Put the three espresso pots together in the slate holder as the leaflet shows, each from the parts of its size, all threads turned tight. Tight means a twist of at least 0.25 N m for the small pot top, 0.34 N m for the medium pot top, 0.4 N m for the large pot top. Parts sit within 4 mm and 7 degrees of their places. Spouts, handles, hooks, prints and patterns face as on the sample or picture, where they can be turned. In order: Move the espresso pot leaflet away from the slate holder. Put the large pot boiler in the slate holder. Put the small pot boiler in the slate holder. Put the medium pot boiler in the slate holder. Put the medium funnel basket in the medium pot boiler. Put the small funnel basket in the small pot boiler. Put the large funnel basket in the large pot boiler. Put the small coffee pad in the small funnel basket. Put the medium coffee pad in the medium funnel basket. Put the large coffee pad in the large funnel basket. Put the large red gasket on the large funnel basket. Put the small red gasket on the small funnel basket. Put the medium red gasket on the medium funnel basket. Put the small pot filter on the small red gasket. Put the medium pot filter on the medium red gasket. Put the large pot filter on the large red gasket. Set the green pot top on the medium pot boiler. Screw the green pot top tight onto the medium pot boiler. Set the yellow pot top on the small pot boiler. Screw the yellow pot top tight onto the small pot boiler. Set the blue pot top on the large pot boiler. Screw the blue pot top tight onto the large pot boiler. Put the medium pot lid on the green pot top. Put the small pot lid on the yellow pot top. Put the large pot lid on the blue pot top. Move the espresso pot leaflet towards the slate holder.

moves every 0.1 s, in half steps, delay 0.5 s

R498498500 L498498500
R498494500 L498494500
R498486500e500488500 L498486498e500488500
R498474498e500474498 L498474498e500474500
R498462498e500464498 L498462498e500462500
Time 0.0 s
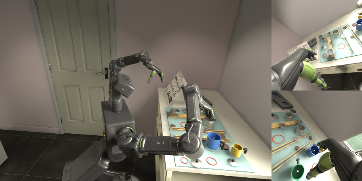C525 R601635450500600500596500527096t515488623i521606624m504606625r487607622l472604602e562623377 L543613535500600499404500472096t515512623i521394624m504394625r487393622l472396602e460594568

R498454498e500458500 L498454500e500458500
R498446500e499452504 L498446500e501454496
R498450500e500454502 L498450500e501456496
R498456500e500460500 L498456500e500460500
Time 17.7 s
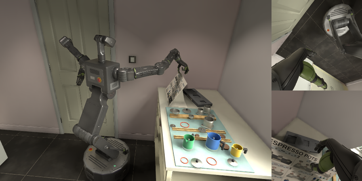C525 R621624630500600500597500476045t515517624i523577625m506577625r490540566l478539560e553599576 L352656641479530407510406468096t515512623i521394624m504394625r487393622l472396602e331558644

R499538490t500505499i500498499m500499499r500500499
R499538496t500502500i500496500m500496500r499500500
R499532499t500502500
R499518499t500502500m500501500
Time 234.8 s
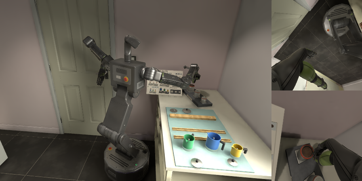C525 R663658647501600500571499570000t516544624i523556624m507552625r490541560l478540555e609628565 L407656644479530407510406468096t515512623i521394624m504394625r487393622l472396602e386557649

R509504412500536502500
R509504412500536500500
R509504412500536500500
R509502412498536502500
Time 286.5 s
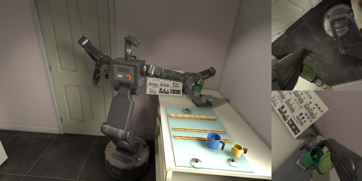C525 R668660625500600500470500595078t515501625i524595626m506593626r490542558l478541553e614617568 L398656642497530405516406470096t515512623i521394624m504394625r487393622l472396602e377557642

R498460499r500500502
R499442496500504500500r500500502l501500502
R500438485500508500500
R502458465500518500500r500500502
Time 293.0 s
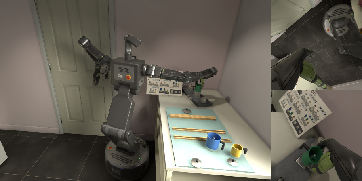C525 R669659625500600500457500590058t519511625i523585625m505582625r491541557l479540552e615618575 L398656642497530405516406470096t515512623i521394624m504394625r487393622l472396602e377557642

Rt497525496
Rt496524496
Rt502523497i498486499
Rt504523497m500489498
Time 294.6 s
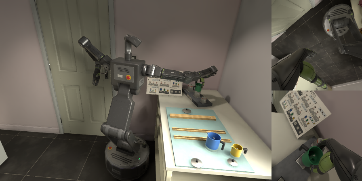C525 R668657625500600500457500590057t514511624i524584625m506582625r490543556l478541551e615617575 L398656642497530405516406470096t515512623i521394624m504394625r487393622l472396602e377557642

R496500499500492500500
R498500499
hold
R498496499
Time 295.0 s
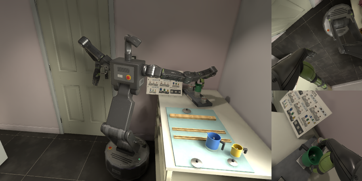C525 R668659625500600500457500590058t514511624i524585625m506582625r490543556l478541551e615618575 L398656642497530405516406470096t515512623i521394624m504394625r487393622l472396602e377557642

R498494499
R498490499
R496488499
hold
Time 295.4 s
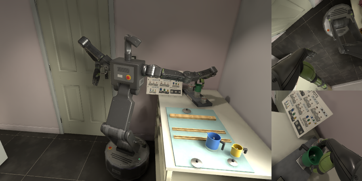C525 R668659625500600501454500589058t514511624i524585625m506582625r490543556l478541551e615617577 L398656642497530405516406470096t515512623i521394624m504394625r487393622l472396602e377557642

hold
R498494499t503521497i498487499
hold
hold
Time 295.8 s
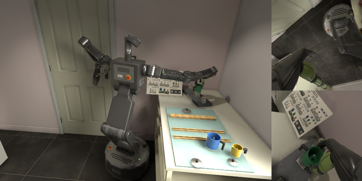C525 R668658625500600500454500589058t514511624i524585625m506582625r490543556l478541551e616617577 L398656642497530405516406470096t515512623i521394624m504394625r487393622l472396602e377557642

R498492501
R498490501t502522497
hold
R496492499
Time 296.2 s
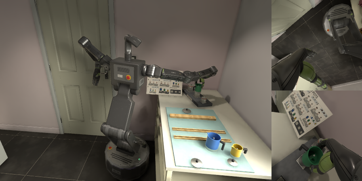C525 R668658625500600500454500589058t515511624i524585625m506582625r490543556l478541551e616617577 L398656642497530405516406470096t515512623i521394624m504394625r487393622l472396602e377557642

hold
hold
hold
hold
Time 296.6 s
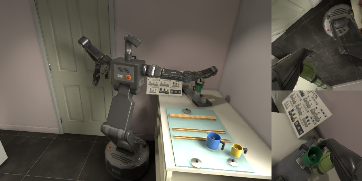C525 R668657625500600500454500589058t516511624i524585625m506582625r490543556l478541551e616617577 L398656642497530405516406470096t515512623i521394624m504394625r487393622l472396602e377557642

hold
R494494498
hold
hold
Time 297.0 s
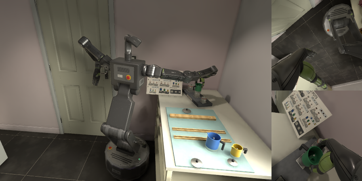C525 R668657625500600500454500589058t516511624i524585625m506582625r490543556l478541551e616617577 L398656642497530405516406470096t515512623i521394624m504394625r487393622l472396602e377557642

hold
R498500501t501522497
R498504501
R496506501
R496504499
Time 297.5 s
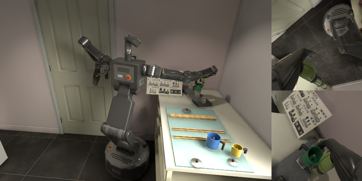C525 R668657625500600500454500589058t516511624i524585625m506582625r490543556l478541551e616617576 L398656642497530405516406470096t515512623i521394624m504394625r487393622l472396602e377557642

hold
R498498499
hold
hold
R496494499
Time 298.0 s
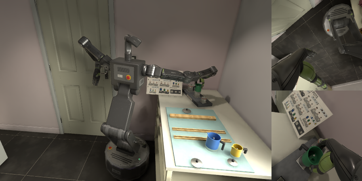C525 R668659625500600500454500589058t515511624i524585625m506582625r490543556l478541551e615618576 L398656642497530405516406470096t515512623i521394624m504394625r487393622l472396602e377557642

R496492499
R498490499
R498488499
hold
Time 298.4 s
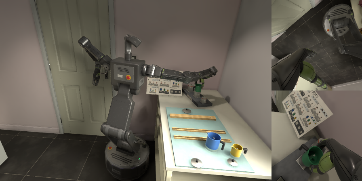C525 R668659625500600500454500589058t515511624i524585625m506582625r490543556l478541551e615618577 L398656642497530405516406470096t515512623i521394624m504394625r487393622l472396602e377557642

R496492499
hold
hold
R498492501
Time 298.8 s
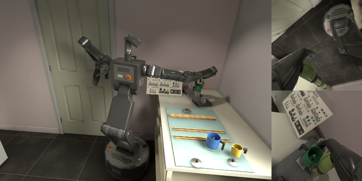C525 R668658625500600500454500589058t515511624i524585625m506582626r490543556l478541551e615617577 L398656642497530405516406470096t515512623i521394624m504394625r487393622l472396602e377557642

R498490501
hold
hold
hold
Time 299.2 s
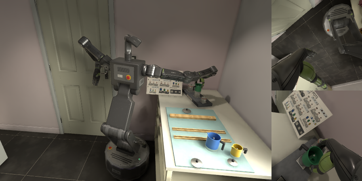C525 R668657625500600500454500589058t515511624i524585625m506582626r490543556l478541551e615617576 L398656642497530405516406470096t515512623i521394624m504394625r487393622l472396602e377557642

R496500499
R498504499
R498504499
R498504501500504500500
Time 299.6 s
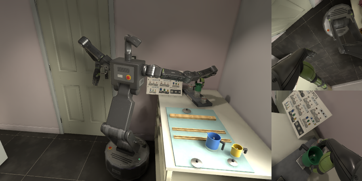C525 R668657625500600500454500589058t515511624i524585625m506582626r490543556l478541551e615617577 L398656642497530405516406470096t515512623i521394624m504394625r487393622l472396602e377557642

R498502499500534500500
R497500497500558500500
R493498496500542500500
R494498498499516502500
hold
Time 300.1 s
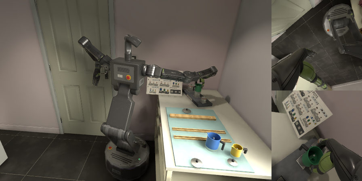C525 R668658625500600500454500589058t515511624i524585625m506582626r490543556l478541551e615618576 L398656642497530405516406470096t515512623i521394624m504394625r487393622l472396602e377557642

R499500502500500500500
hold
hold
R496494499
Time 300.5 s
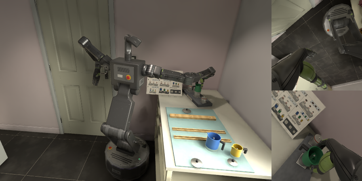C525 R668659625500600500481500598058t514511624i524585625m506582626r490543556l478541551e613616563 L398656641497530405516406470096t515512623i521394624m504394625r487393622l472396602e377557642

R496488499500498500500
R498484501500490500500
R498484501500482500500e504500524
R498488501500486500500e503500520
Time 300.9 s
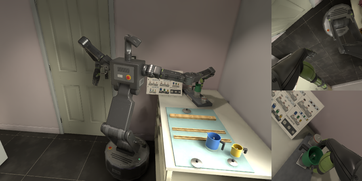C525 R668659625500600500482500598058t514511624i524585625m506582626r490543556l478541551e613616563 L398656642497530405516406470096t515512623i521394624m504394625r487393622l472396602e377557642

hold
hold
hold
hold
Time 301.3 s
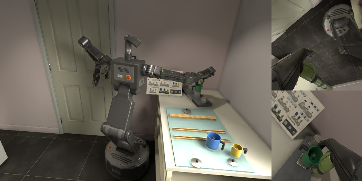C525 R668657625500600500476500597058t515511624i524585625m506582626r490543556l478541551e614616566 L398656641497530405516406470096t515512623i521394624m504394625r487393622l472396602e377557642

hold
R501496502497500503500
R505496504494500507500
R506498508493500509500
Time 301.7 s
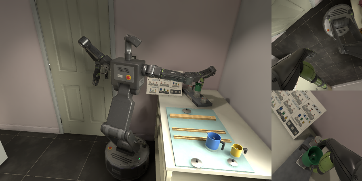C525 R668657625500600500472500596058t515511624i524585625m506582626r490543556l478541551e614616567 L398656642497530405516406470096t515512623i521394624m504394625r487393622l472396602e377557642

R504498507494500507500
R499500504495500503500
R498504499498500501500
R496508499
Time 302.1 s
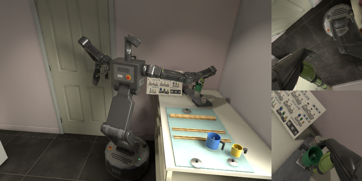C525 R669657625497600498472501596058t515511624i524585625m506582626r490543556l478541551e615617571 L398656641497530405516406470096t515512623i521394624m504394625r487393622l472396602e377557642

R496506499
R498502499
hold
hold
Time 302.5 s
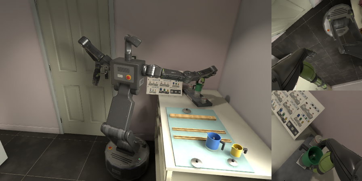C525 R669658626494600495472503596058t515511624i524585625m506582626r490543556l478541551e616617577 L398656642497530405516406470096t515512623i521394624m504394625r487393622l472396602e377557642

hold
Rt500511499i499493500m500496499
Rt499500500i500499500m500499500
Rt500498500i500502500m500502500
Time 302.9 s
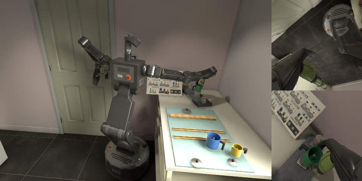C525 R669659626494600495472503596059t515510624i524585625m506583625r490543556l478541551e615618577 L398656642497530405516406470096t515512623i521394624m504394625r487393622l472396602e377557642

Rt500496500i500504500m500504500
R499500498t500490500i500510500m500511500r500499502l500499501
R498500499t500490500i500510500m500511500r500497503l501497503
Ri500504500m500507500r500498506l501498505
Rt500498500r500499504
Rl500500502
Rr500500502l500500502
R496496499502498499500
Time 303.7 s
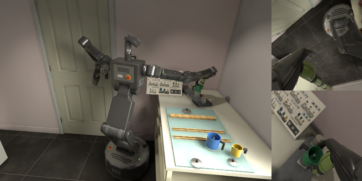C525 R669660626493600495472503596078t515501625i524595625m506593626r490541558l478540552e615618577 L398656642497530405516406470096t515512623i521394624m504394625r487393622l472396602e377557642

R492496498504496495500r500500502
R491496495507494491500r500500502l501500502
R489496495507494491500r500500502
R490494497506494493500r500500502
Rl500500501
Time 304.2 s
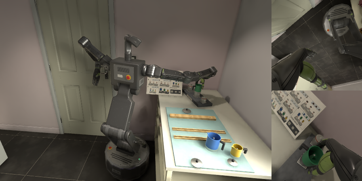C525 R669660626494600495472503596081t515499625i524595625m506595626r490540562l478539557e615618576 L398656642497530405516406470096t515512623i521394624m504394625r487393622l472396602e377557642

R498498501
hold
hold
R498498499
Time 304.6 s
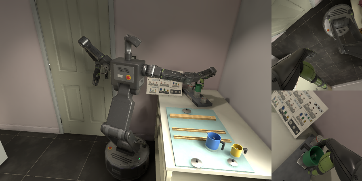C525 R668659625499600499468501595081t515499625i524595625m506595626r490541565l479539559e614618569 L398656642497530405516406470096t515512623i521394624m504394625r487393622l472396602e377557642

Rt500505500i500494500m500495500
Rt500511500i500488500m500489500
Rt500508500i500494500m500493500
R500498500t500510500i499496500m500495499r500500499l500500499
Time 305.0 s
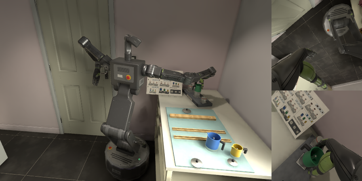C525 R668659625500600500467500594081t515499625i524595625m506595626r490540566l479539560e614618569 L398656642497530405516406470096t515512623i521394624m504394625r487393622l472396602e377557642

Rt501523498i499490500m500490498r500500497l500500498
Rt503536493i498482499m500483497l501500497
Rt503536492i498481498m500482496r500500497
Ri498479497m500480496r500500497l501501497
Rt502528494i499483498m500484497r500500497
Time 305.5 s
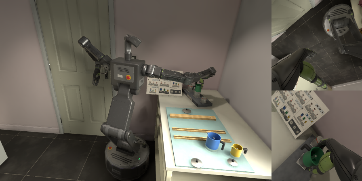C525 R668659625500600500467500594064t515508625i524587626m506587626r490540566l479539560e614618569 L398656642497530405516406470096t515512623i521394624m504394625r487393622l472396602e377557642

Rt501521496i499486499m500487498r500500497l500500498
Rt500516498i499490500m501491499r500500497l500500498
Rt500511499i499493500m501493499l500501498
R498498499500504500500t500508500i499494500m501495500r500501498l500501498
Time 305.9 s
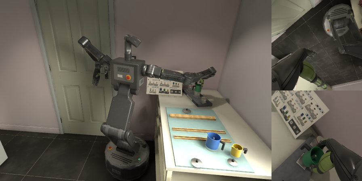C525 R668659625500600500467500594058t515513625i524586626m506585625r490540562l479539557e614618569 L398656642497530405516406470096t515512623i521394624m504394625r487393622l472396602e377557642

R499498498500522500500t500506500i499495500m500496500
R499498498500544500500t500506500i499496500r499502499l500501499
R499498498500570500500t501511499i499494499m500494499l500501500
R498498499500588500500t501516498i498491499m500492498
